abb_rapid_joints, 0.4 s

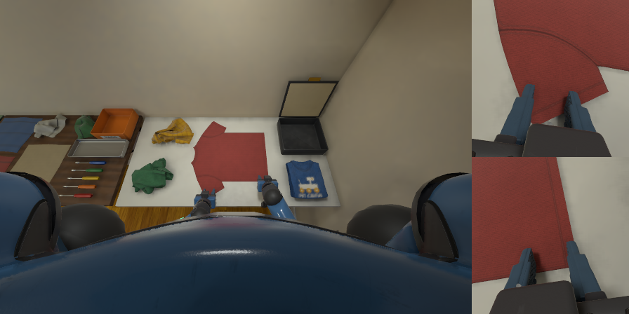R joints -22 -29 112 -19 -47 31, 381 -152 25, 64 0 -77, -1 -100 -1, 39. L joints -42 -38 116 -33 -51 57, 305 142 25, 64 0 -76, -1 -100 0, 38. Torso joints 721. Base. Head 0 63. Camera 93 0 847, 46 0 -89, 0 -100 0
T_ROB_R: MoveAbsJ [-21.9,-28.7,112.2,-19.1,-47.2,30.8], vmax, fine, tool0;
T_ROB_R: g_MoveTo 39.0;
T_ROB_L: MoveAbsJ [-42.0,-38.1,116.3,-33.4,-51.1,56.6], vmax, fine, tool0;
T_ROB_L: g_MoveTo 38.2;
Set_torso [720.9];
Set_base [0.0,0.0,0.0];
Set_head [0.1,62.9];

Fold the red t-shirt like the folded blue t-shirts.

T_ROB_R: MoveAbsJ [-21.9,-28.5,111.4,-19.3,-46.5,31.1], vmax, fine, tool0;
T_ROB_L: MoveAbsJ [-42.0,-37.8,115.4,-33.7,-50.5,57.1], vmax, fine, tool0;
